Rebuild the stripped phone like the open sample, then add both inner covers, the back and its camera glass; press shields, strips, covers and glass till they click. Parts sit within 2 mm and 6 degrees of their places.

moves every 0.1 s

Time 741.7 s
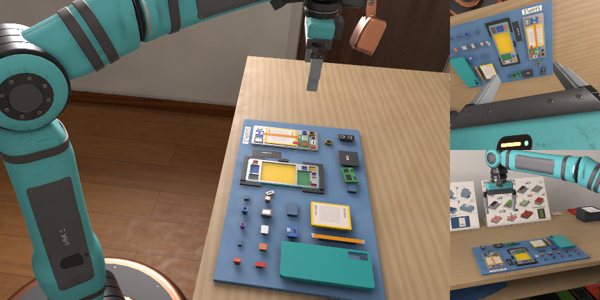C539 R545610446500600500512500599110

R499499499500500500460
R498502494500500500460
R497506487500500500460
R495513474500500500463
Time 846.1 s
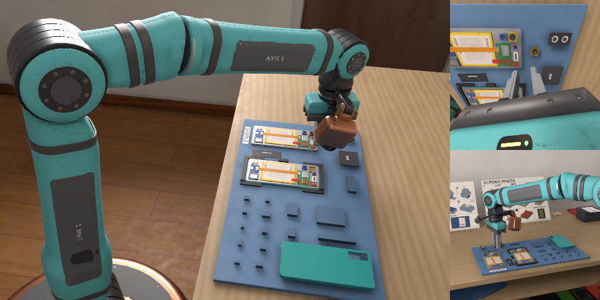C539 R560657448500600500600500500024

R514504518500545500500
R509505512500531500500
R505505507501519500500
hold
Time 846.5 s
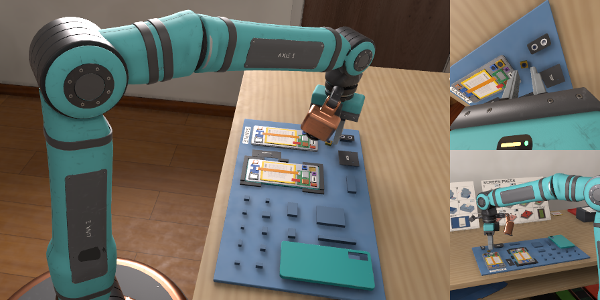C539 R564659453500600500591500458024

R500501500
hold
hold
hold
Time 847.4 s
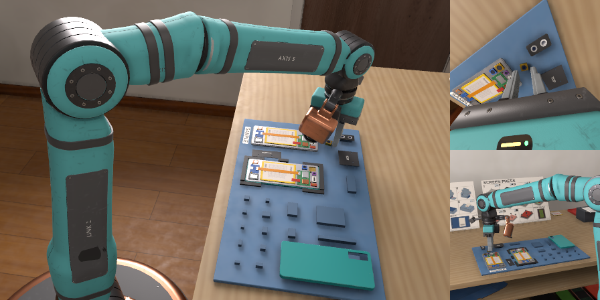C539 R564661454500600500589501455024

R499504500
R499503499
R499501499
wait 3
R499499499
R499497499
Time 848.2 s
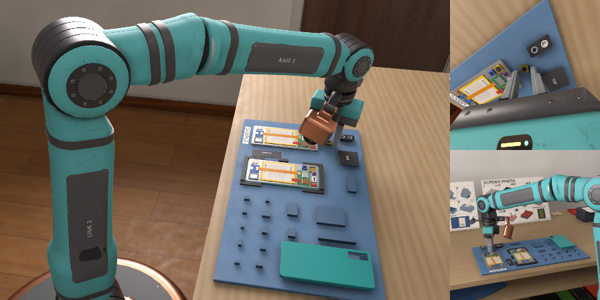C539 R564662454499600500589501455024

R499495499
hold
R499496499
hold
hold
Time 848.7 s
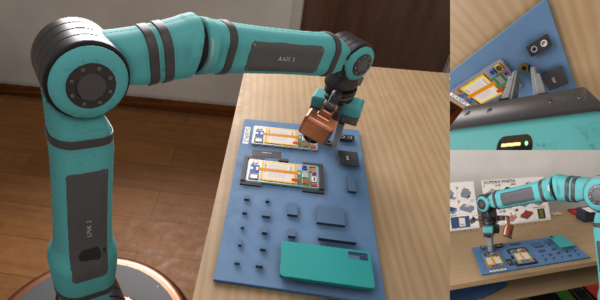C539 R564661454500600500589501455024

R499493499
R499488499
R499486499
R499488499
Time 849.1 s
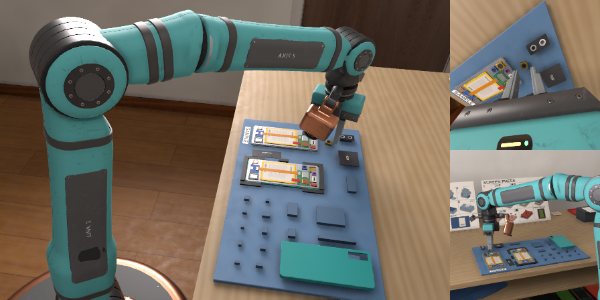C539 R564658454500600500589500455024

R499495500
R499500500
R499504500
R499505499
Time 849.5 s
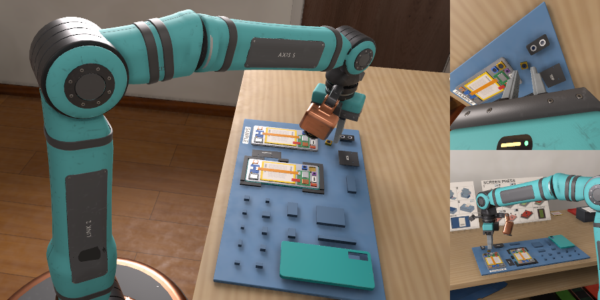C539 R564659454500600500589500455024

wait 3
R499499499
hold
hold
R499501499
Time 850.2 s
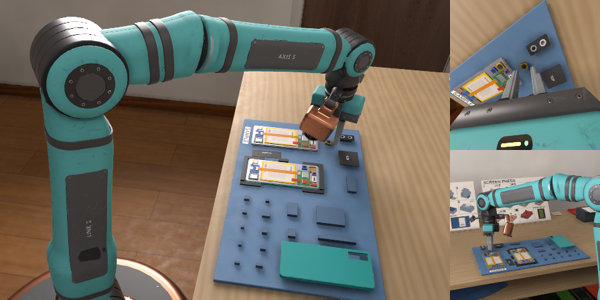C539 R564660454500600500589501455024

R499503499500499500500
R499505499
R499506499
R499505500
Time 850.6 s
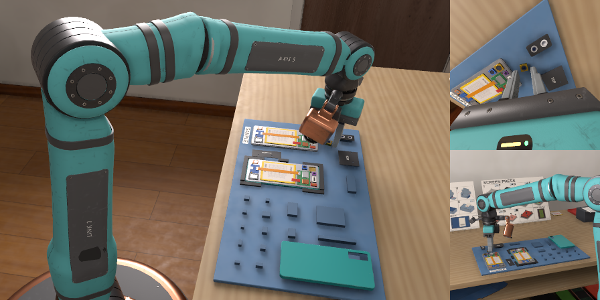C539 R564662454499600500590501456024

R500503500
hold
hold
R499499499500500499497
hold
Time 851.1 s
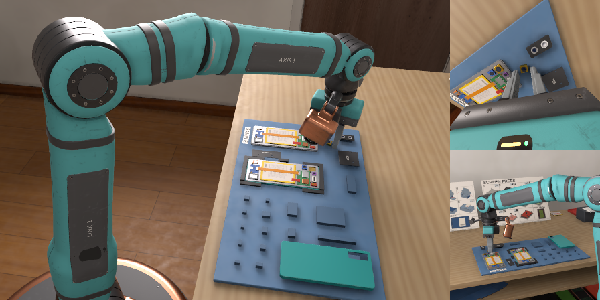C539 R564662454499600500590501456021

R499499499500500499497
hold
R499499499500500500497
hold
